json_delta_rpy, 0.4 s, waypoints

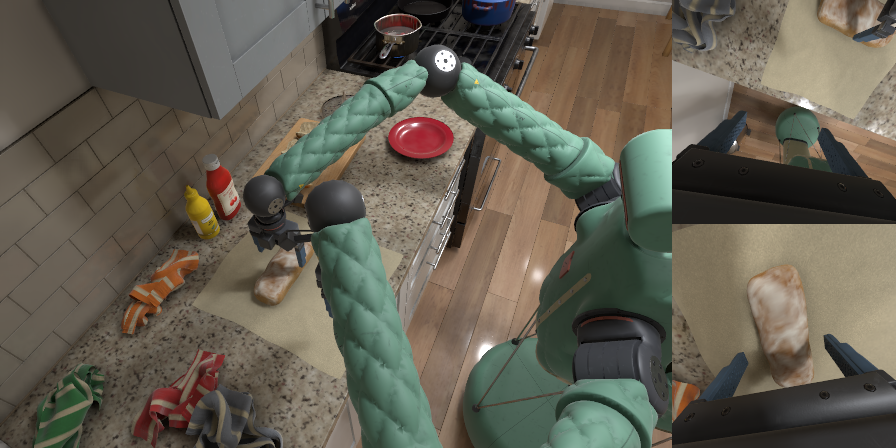R 816 157 511, 1 0 -100, -99 11 -1, 106. L 587 303 693, 0 0 -100, 0 -100 0, 100. Base. Camera 411 681 1366, 28 -58 -76, -94 -33 -8

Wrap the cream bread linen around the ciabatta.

{"right": {"position": {"x": 20.9, "y": -28.9, "z": 6.9}, "rotation": {"roll": -0.1, "pitch": 0.3, "yaw": 13.5}, "grip": 0.54}, "left": {"position": {"x": 67.8, "y": 2.9, "z": -23.2}, "rotation": {"roll": 0.2, "pitch": -0.1, "yaw": -1.7}, "grip": 0.52}, "base": {"forward": -0.1, "left": 0.0, "turn_left": 0.0}}
